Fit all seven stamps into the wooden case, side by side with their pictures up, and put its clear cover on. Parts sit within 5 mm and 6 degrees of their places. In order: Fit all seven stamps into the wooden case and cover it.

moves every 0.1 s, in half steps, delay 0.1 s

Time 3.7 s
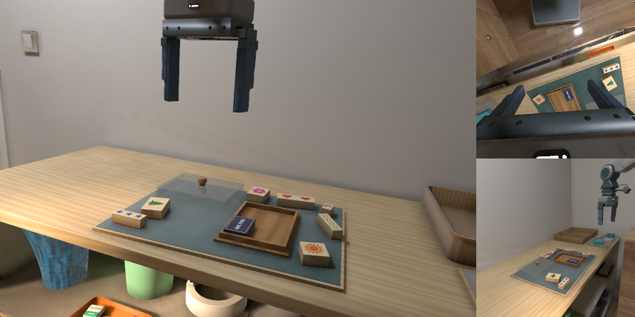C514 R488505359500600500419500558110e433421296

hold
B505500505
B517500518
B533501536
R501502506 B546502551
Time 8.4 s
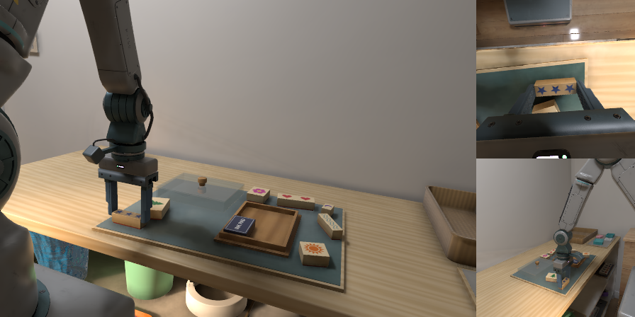C514 R448572408500600500405500532070e442436367

R508486502500502500490
R518472503500508500500
R540462505500522500500
R563458510500534500500
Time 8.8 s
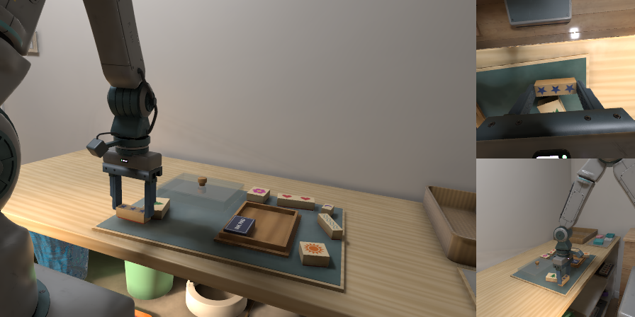C514 R450568409500600500407500537070e442435365

R590470513500546500500
R608488516500554500500
R617500518500558500500
R617500518500560500500
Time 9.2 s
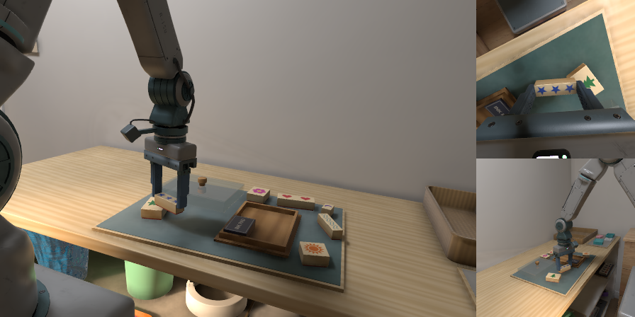C514 R471563412500600500426500568070e448434363

R616500516500560500500
R616500516500560500500
R617500518500560500500
R616500516502560499500
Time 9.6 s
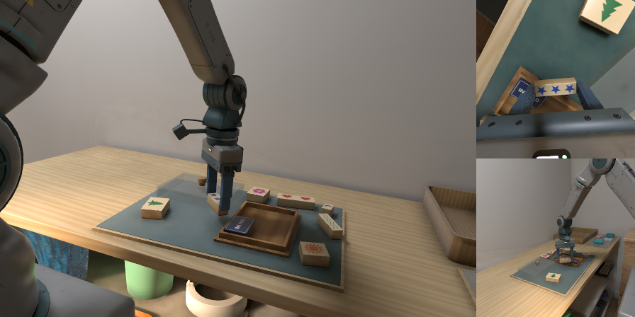C514 R496562415499600500464500593070e457440368

R616502516501560497500
R614500517499558498500
R604500516500554500500
R588500512502546499500
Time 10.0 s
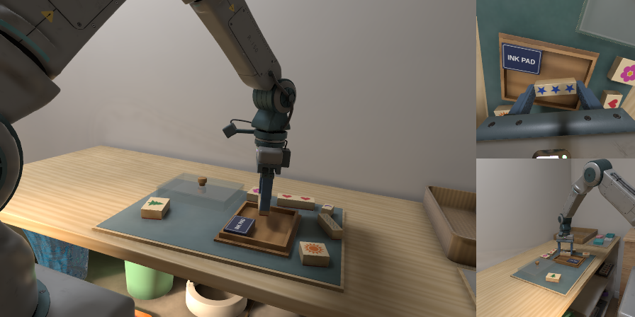C514 R521562419499600500508500600070e466449375

R562500508502532499500
R538500506500518500500
R516500504500508500500
hold
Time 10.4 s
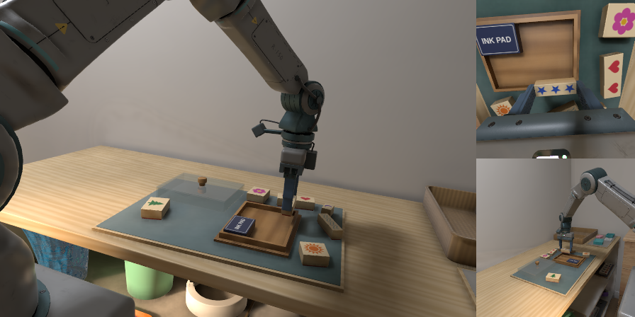C514 R533563421499600500529500596070e473456378

hold
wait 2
R497506499499502498500
R495512499
R495514499
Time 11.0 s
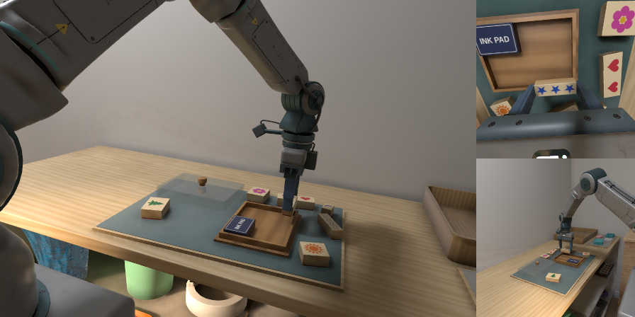C514 R533563421500600500530500595070e473456379

R497514499
R500514500
R503514501
R503514501
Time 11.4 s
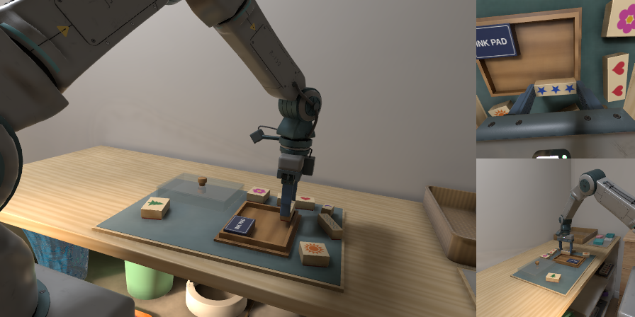C514 R532566421500600500531500595070e473458380

R503512501
R501510502
R500506500
hold
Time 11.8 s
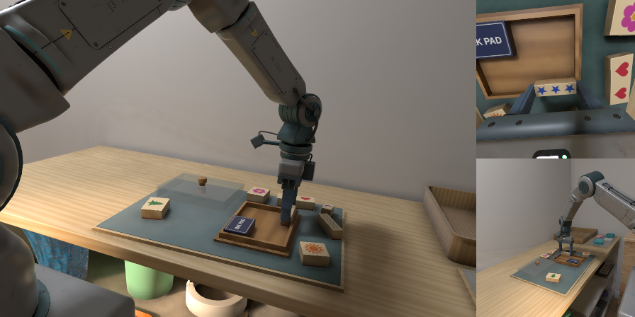C514 R533569421500600500531500595070e474459381

hold
R500500500
hold
R500500500500500500510
R500500500500500500506
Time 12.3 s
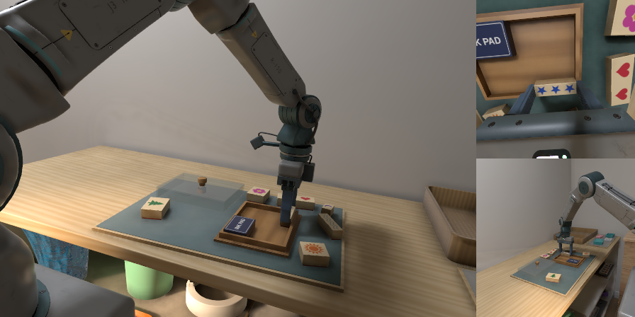C514 R533569421500600500531500595070e474459381

hold
hold
R502498499
R502488499
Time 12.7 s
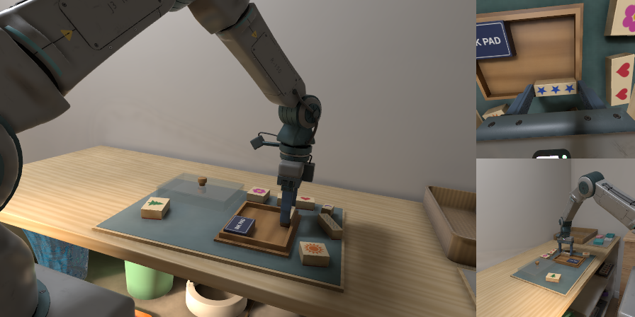C514 R533569421500600500531500595076e474459381

R501478502
R503474512
R510474529500496500500
R519486556500490500500
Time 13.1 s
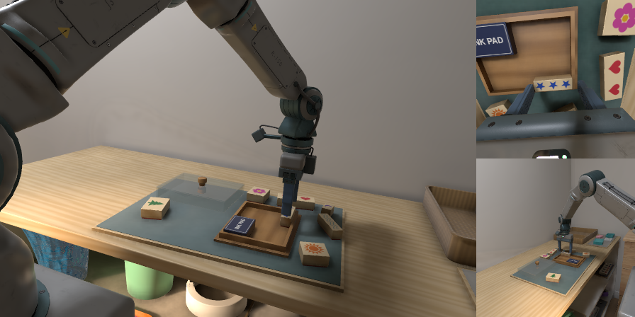C514 R534565423500600500530500595076e474458380

R526496582500488500472
R531502593500486500500
R530502591500486500500
R523500568500490500500
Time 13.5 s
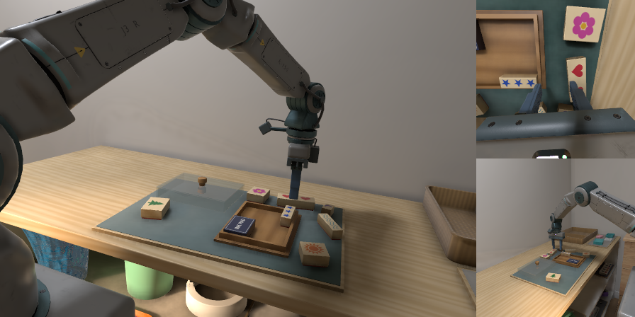C514 R540564440500600499521500598048e478469386

R513500543502494499500
R507498519
hold
R500500500
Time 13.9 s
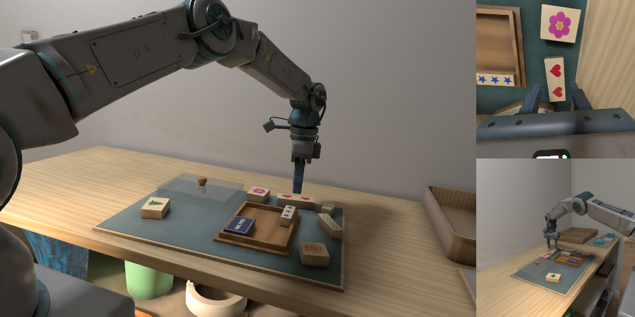C514 R542564448500600500517500599048e482480389

hold
R500502500
R503510501
R503518501499500503500
R500524500
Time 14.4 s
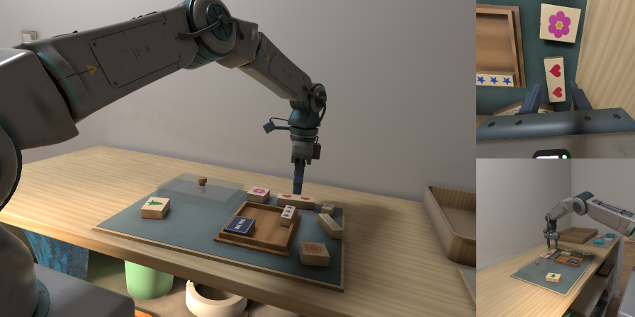C514 R543565448501600500517500599048e482480389

R500528500
R500524500
R502520499
hold
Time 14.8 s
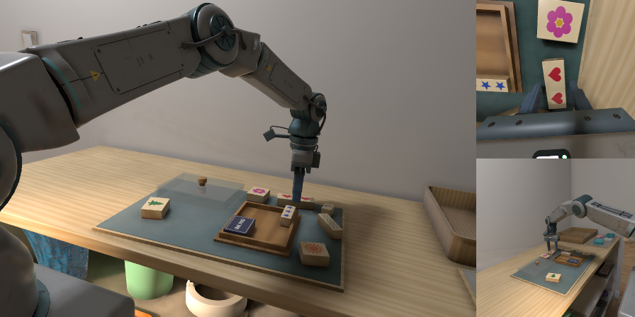C514 R543570448499600500517500599048e483484390

R500504500
R498500501500500500460
R500500500500500500460
R500498500500500500460
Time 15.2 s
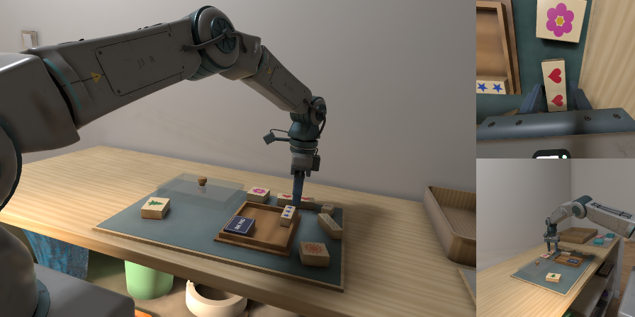C514 R543571448499600500517500598039e484485390

hold
hold
R495486496
R490472490500502500500
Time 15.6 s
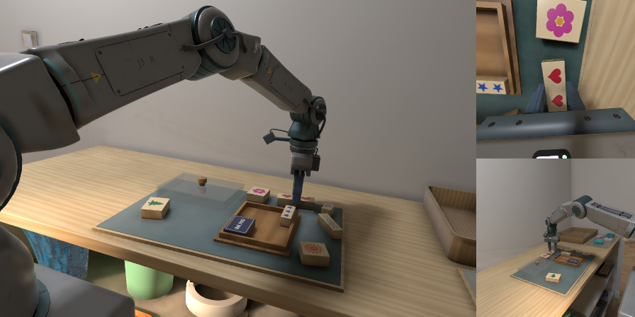C514 R543571448499600500517501598034e484484390

R475456477500504500500
R459452466500508500500
R443464452499512498500
R432484442499512498500
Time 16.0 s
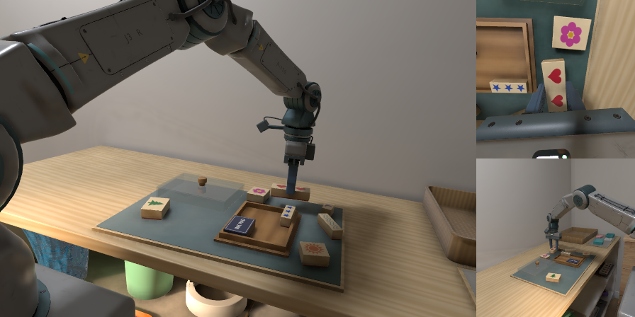C514 R536562442500600500522500598034e478473388

R435496443500512500500
R444500451498510501500
R460500467498508501500
R475500480
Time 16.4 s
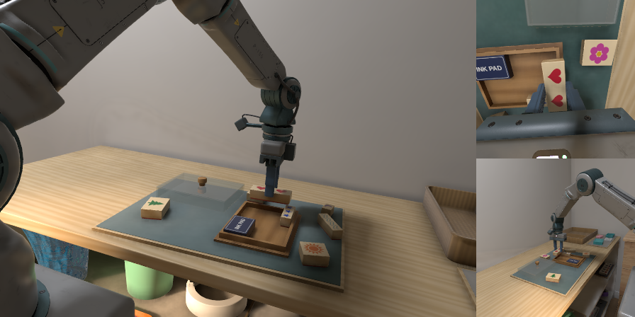C514 R523562431500600500530500596034e467457383

R490500490500502500500
R498500497
hold
hold
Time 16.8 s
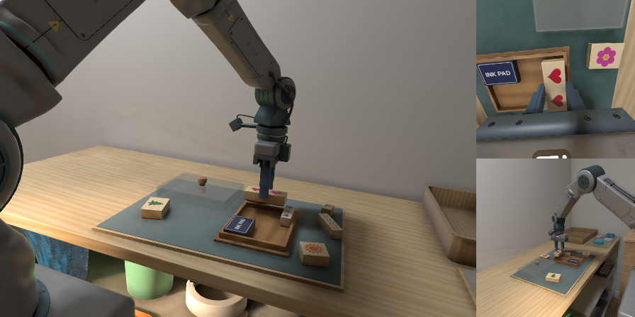C514 R520562429500600500531500595034e465455381

R500506500
R498512501501500502500
R497512499
R499512498
R500516500
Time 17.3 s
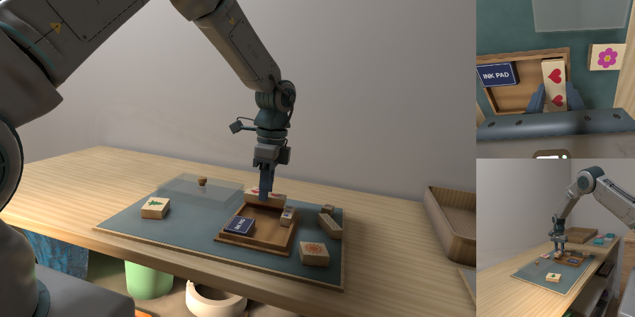C514 R520564429499600500531500595034e466455382

R501520502
R501518502
R501516502
R501514502
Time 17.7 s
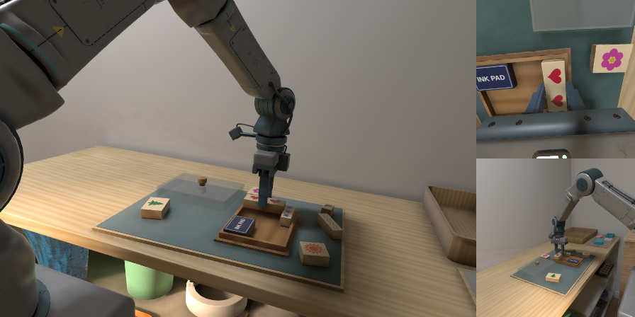C514 R520567429499600500531500595034e467457383

R500510500
R500504500
hold
hold
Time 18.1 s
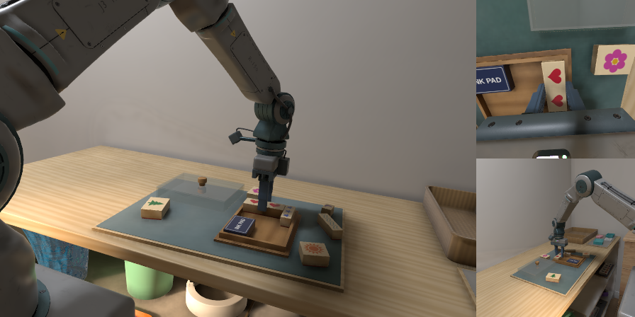C514 R520570430499600500531500595034e467459384

R500500500500500500510
R500500500500500500506
hold
hold
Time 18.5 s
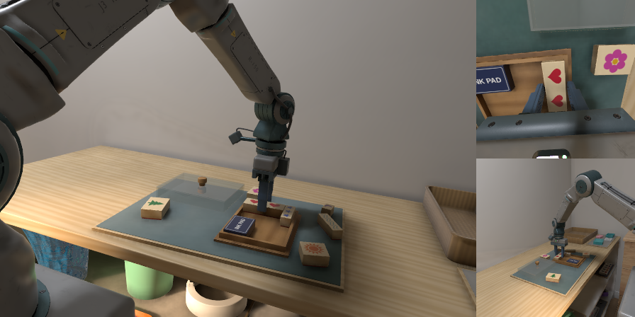C514 R520570430499600500531500595040e467459384

R500494500
R502484499500498500500
R510474501500490500500
R524472505500476500500
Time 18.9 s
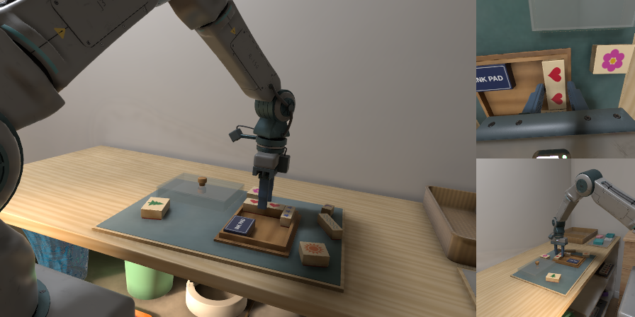C514 R521567430499600500529500596040e467458383

R543478507500460500500
R562490511500442500500
R574498513500428500496
R581502516500420500500
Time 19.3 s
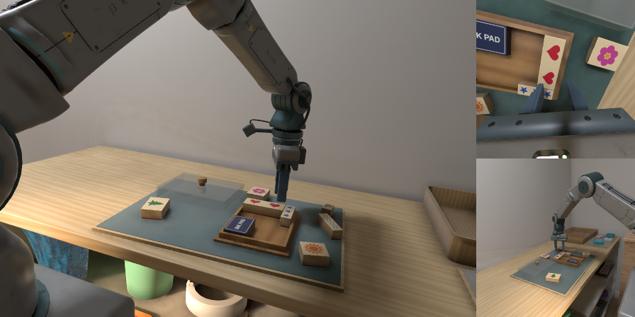C514 R531564432499600500494500600040e474460381

R583500517500418500500
R585500516502418499500
R580500514502422499500
R570500510500430500500
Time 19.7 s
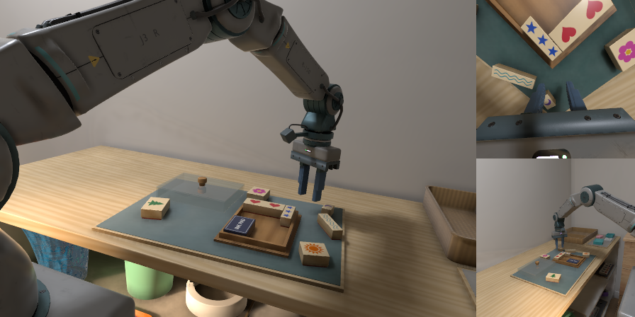C514 R550563435499600500438500578036e488471380

R554500510500446500500
R536500507502466499500
R518500503502482499500
hold
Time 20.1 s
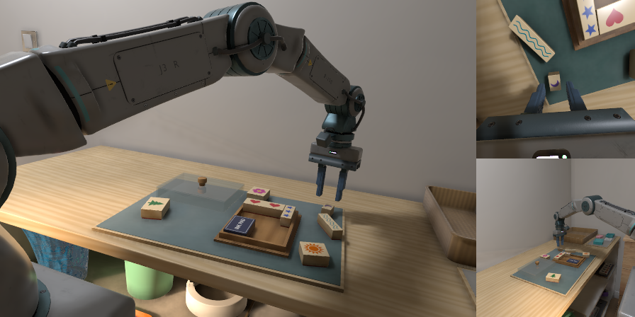C514 R560564436499600500415499552036e498483379

R501500502499498498500
R500500500
R500500500500500500500
R500504500
